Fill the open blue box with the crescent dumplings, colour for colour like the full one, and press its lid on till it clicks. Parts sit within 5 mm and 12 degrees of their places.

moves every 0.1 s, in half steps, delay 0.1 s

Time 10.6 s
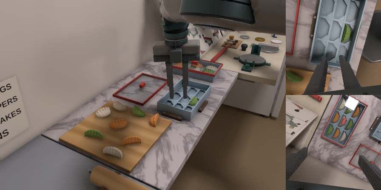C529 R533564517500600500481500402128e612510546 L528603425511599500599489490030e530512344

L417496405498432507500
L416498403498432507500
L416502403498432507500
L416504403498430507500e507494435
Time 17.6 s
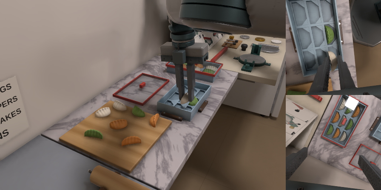C529 R533564517500600500481500402128e612511546 L536604426513599493586485450019e530515349

hold
L505516496500500503500
L506534495501500504500
L509544496
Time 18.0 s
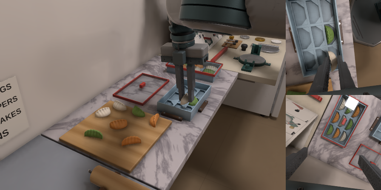C529 R533564517500600500481500402128e612511546 L536606426513599493586485451019e530515349

L506538495
L505528496
L503518498500500500510
L500508500500500500503
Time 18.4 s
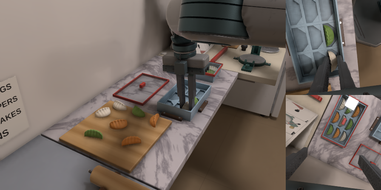C529 R533564517500600500481500402128e612511546 L537613426512599493586487450019e530519349

hold
hold
hold
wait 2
L497488500
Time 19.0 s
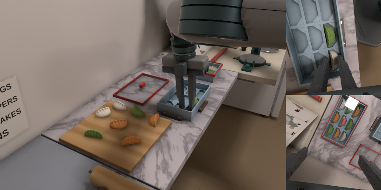C529 R533564517500600500481500402128e612511546 L537613426512599493586486450022e530520349

L494474502
L491452504
L488442504500500500507
L481450494501496502500
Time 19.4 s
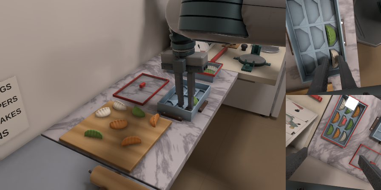C529 R533564517500600500481500402128e612511546 L536610427512599493586486450022e530518349

L470470483502490503500
L443484460504484509500
L418492443507478512500
L403500430506474515500e496488431
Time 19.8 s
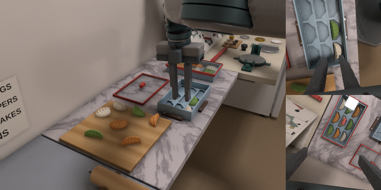C529 R533564517500600500481500402128e612511546 L530603424510599495588489455029e530514345

L403508430506472515500e497496432
L421510444504478512500
L447510462503484510500
L473506480
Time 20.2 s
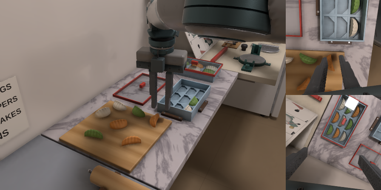C529 R533564517500600500481500402128e612511546 L514604413502600499595498469029e529512333

hold
L499500496
L502498496500500500500
hold
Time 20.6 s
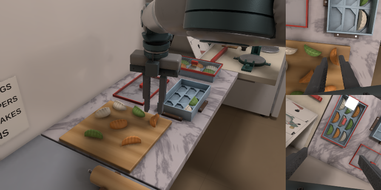C529 R533564517500600500481500402128e612511546 L510605411499600500596501472029e529513331

L503502498
L502522496
L502542496502498499500
L502546496
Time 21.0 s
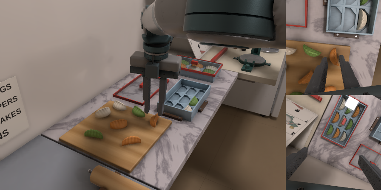C529 R533564517500600500481500402128e612511546 L510607410500600500596500472029e529514331

L500536497
L502518499
hold
hold
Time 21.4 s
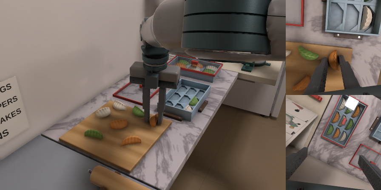C529 R533564517500600500481500402128e612511546 L510614410500600500596500473029e529518331

L500498497500500500497
L500498497500500500496
hold
L502498499500500500497
hold
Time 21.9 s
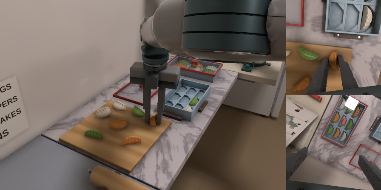C529 R533564517500600500481500402128e612511546 L510614410500600500596500473025e529518331

hold
hold
L502498496500500500497
L502498496500500500496
L503498498500500500509
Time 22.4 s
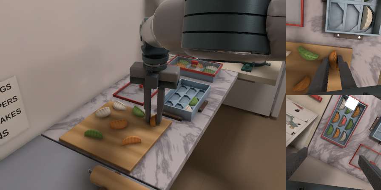C529 R533564517500600500481500402128e612511546 L510614410500600500596500473022e529518331

L502498499500500500497
L502498499500500500496
L502498499500500500509
L502498499500500500497
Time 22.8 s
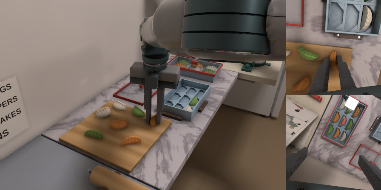C529 R533564517500600500481500402128e612511546 L510614410500600500596500473019e529518331

L502498499500500500496
L500498497501500502509
hold
L502498496500500500497
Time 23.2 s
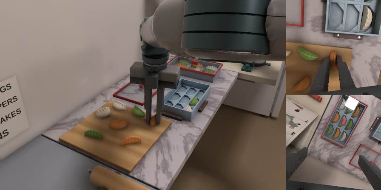C529 R533564517500600500481500402128e612511546 L510614410500600500596500473019e529518331

L503498498500500500509
L502496499
L502484499
L502468499500502500500
L502450499
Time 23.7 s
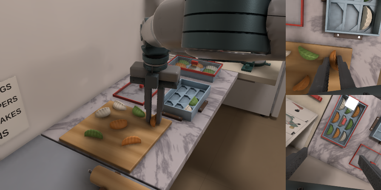C529 R533564517500600500481500402128e612511546 L510613410500600500596500473019e529518331

L502442499500498500500
L504452502500486500500
L509470508500470497500
L518486521499446496500e502488526
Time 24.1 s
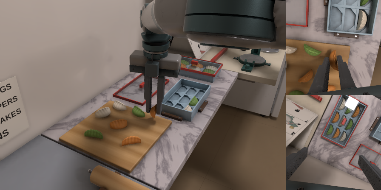C529 R533564517500600500481500402128e612511546 L510604410500600500597500475020e529513330

L524488532499424496500
L529490539500410497500
L530490540502406496500
L530492540502406496500
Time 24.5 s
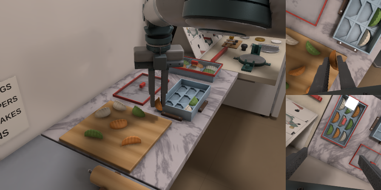C529 R533564517500600500481500402128e612511546 L514602416502600500599498516020e530510335

L528494541504406495500
L528496541503406498500e505486534
L528496541505406496500e505484534
L528496541503406498500
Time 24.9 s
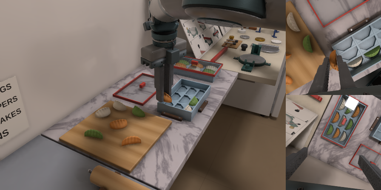C529 R533564517500600500481500402128e612511546 L518602423504600504574495568020e530509340

L528496541506404498500
L528498541504404499500
L525500541506404501500
L525502541504406499500
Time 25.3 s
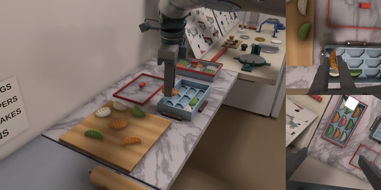C529 R533564517500600500481500402128e612511546 L523601431501600508524492597020e532504346

L525504541506406501500
L525502541506406501500
L524504539506404501500e520474560
L526506538504404502500e523478568
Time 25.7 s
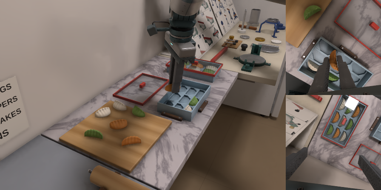C529 R533564517500600500481500402128e612511546 L527602439496599510466489594020e534500354

L525506537505408504500e526478573
L521508529502424503500
L513504518502444503500
L508502507501468502500
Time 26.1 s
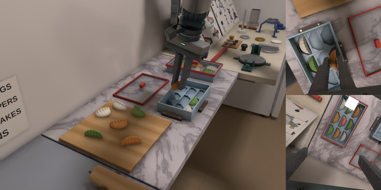C529 R533564517500600500481500402128e612511546 L531604446489599508422486561020e538496365

L503500500
hold
hold
hold
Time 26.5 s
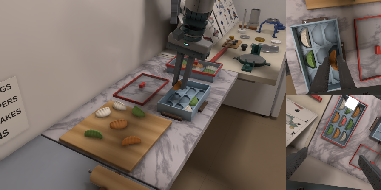C529 R533564517500600500481500402128e612511546 L532604447487599507415486550020e539495368

L500518497500498497500
L499536496500496497500
L498544497
L497536500
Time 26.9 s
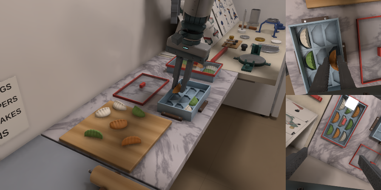C529 R533564517500600500481500402128e612511546 L532608447488599506414487549020e539497368

L497524500
L500518497501498502510
L502510496501498502503
L505504496
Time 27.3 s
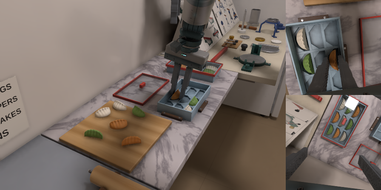C529 R533564517500600500481500402128e612511546 L532613447488599507413487548029e538501370

hold
hold
L503498498
hold
hold
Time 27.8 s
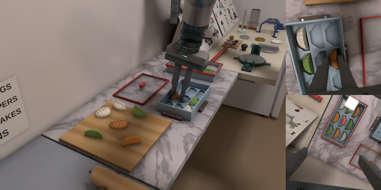C529 R533564517500600500481500402128e612511546 L531614447488599507413486548023e538501370

hold
hold
hold
L505486496
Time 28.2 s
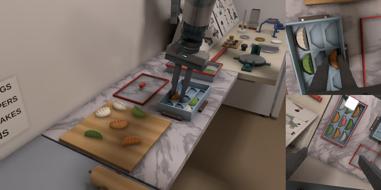C529 R533564517500600500481500402128e612511546 L531614447488599507413486548023e538501370

L508472494
L511452492
L512442489500502500507
L501454484500508497500
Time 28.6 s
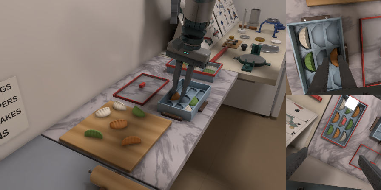C529 R533564517500600500481500402128e612511546 L532610446488599507413486548023e539498369

L482472476500518497500
L452486456498532497500
L428490439496542495500
L414490427496550495500
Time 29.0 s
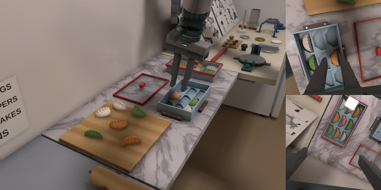C529 R533564517500600500481500402128e612511546 L530603443489599508418487556030e537496362

L409492423496552495500
L407494422496554498500
L407496422496554498500
L409496423496554498500
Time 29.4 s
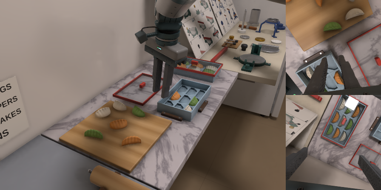C529 R533564517500600500481500402128e612511546 L513602430495600508439491579030e532501347

L409500421494554499500
L409500421494554499500
L409502421494554499500
L407504422493554500500
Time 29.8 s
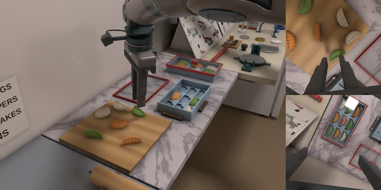C529 R533564517500600500481500402128e612511546 L497602416499600506468494595030e530508338

L406508420493554500500
L407508422494554502500
L411510424494552502500
L429510438497544502500
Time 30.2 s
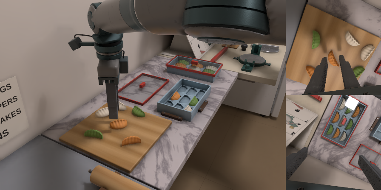C529 R533564517500600500481500402128e612511546 L480604402501600502501498600030e529514335

L451508457497532502500
L475504476
L493500490498508501500
hold
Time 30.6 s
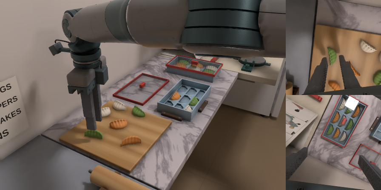C529 R533564517500600500481500402128e612511546 L469605394501600500523500597030e529519336

hold
L502498499
L502502499
L500520497501498502500
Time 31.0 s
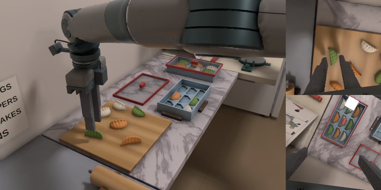C529 R533564517500600500481500402128e612511546 L469605394501600499524500597030e529519336

L502540499502498503500
L500546497
L502536499
L500518497
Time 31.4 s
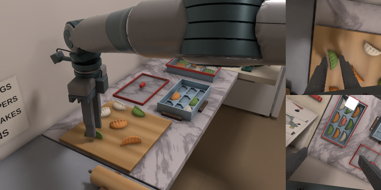C529 R533564517500600500481500402128e612511546 L469612394500600500523500597030e529522335

hold
hold
L503498498500500500497
L503498498500500500496
hold
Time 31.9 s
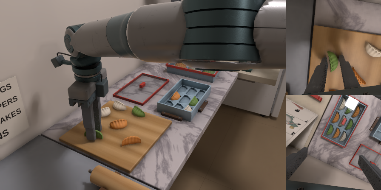C529 R533564517500600500481500402128e612511546 L469613394500600500523500597030e529524336

L503498498500500500497
hold
L503498498500500500497
hold
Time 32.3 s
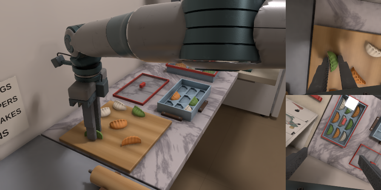C529 R533564517500600500481500402128e612511546 L469614394500600500523500597022e529524336

hold
L502498499
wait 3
L503484498500502500500
L503470498
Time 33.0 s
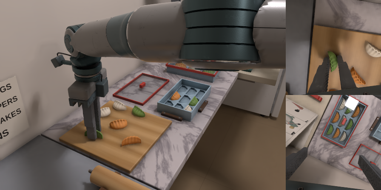C529 R533564517500600500481500402128e612511546 L469614394500600500523500597021e529524336

L502450496
L505440496500502500500
L514450505500512500500e502470503
L528470514498528501500
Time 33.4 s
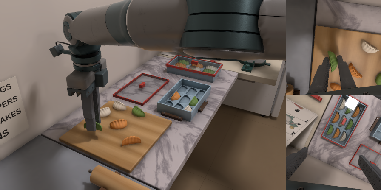C529 R533564517500600500481500402128e612511546 L469605394500600500525500597021e529519335

L553484531497550502500
L574486547497570502500
L590486558495582504500
L595490561495586504500
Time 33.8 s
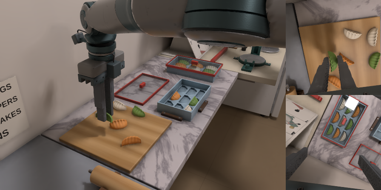C529 R533564517500600500481500402128e612511546 L478602400498600498554502584021e529514334

L594492563495586504500
L594496563495586504500
L594498563498586504500
L594500563498586504500e503492530
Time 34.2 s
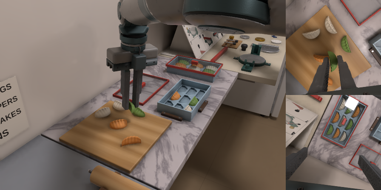C529 R533564517500600500481500402128e612511546 L495601412493600497590507544021e530510336

L594502563499586506500e504490532
L595504564499586506500
L595508564502586506500
L591510562502582506500
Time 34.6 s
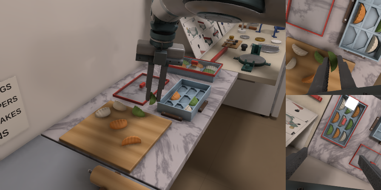C529 R533564517500600500481500402128e612511546 L512602423489599501599511492021e530508342

L574510550502568503500
L552508534501550502500
L527504517501528502500
hold
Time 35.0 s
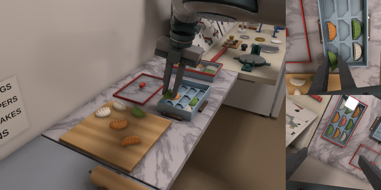C529 R533564517500600500481500402128e612511546 L523604432488599506588514454021e531509347

L504498499502502499500
L500498497
hold
hold
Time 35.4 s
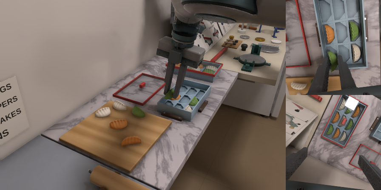C529 R533564517500600500481500402128e612511546 L524604432488599507586514451021e531510347

L502518499
L501538502500500503500
L500546503
L498538501
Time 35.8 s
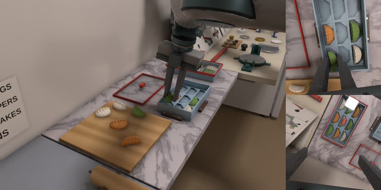C529 R533564517500600500481500402128e612511546 L524609433488599507586514451021e531512347

L499524498
L500518497500500500503
hold
L503504498
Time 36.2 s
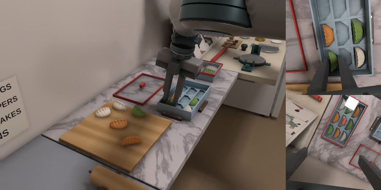C529 R533564517500600500481500402128e612511546 L524613433488599507586514452024e530515349

hold
hold
hold
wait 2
L506486495
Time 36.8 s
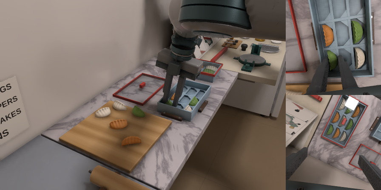C529 R533564517500600500481500402128e612511546 L524614433487599507586514452024e530516349

L510472493
L511452492e502468493
L510442490500502500506e503464490
L494452489500504500500e502474489
